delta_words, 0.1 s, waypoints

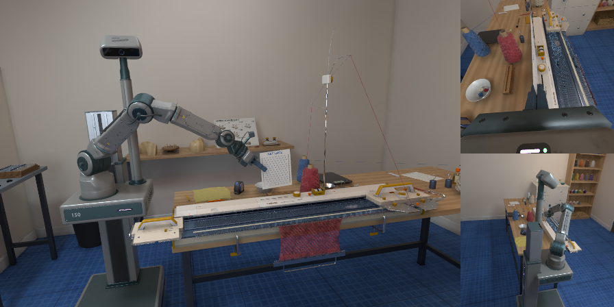R 137 314 1143, 75 65 13, 18 -1 -98, 0. Base. Camera 528, -1 20 98, 100 4 0

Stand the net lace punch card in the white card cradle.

R left 10 down 23 near 29 tipaway 0 open 1
